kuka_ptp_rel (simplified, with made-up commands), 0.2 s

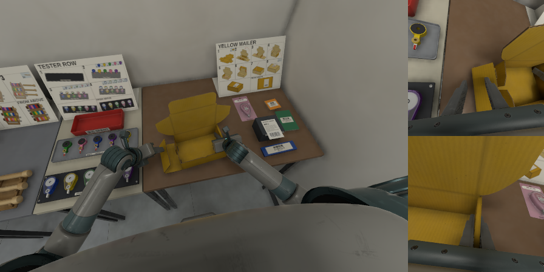R joints 0 25 -33 112 -9 -56 40, 565 -183 21, 77 7 -64, 10 -100 0, 9. L joints 6 27 -31 124 23 -79 54, 501 133 66, 46 -31 -84, 10 -92 39, 46. Torso joints 902. Base. Head -12 58. Camera 115 -13 763, 52 -11 -85, -21 -98 0

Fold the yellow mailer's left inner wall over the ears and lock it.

R: GRIP(4.3)
L: PTP_REL {A1 -1.40, A2 1.48, A3 2.10, A4 -1.04, A5 4.71, A6 4.75, A7 -1.19}
L: GRIP(70.0)
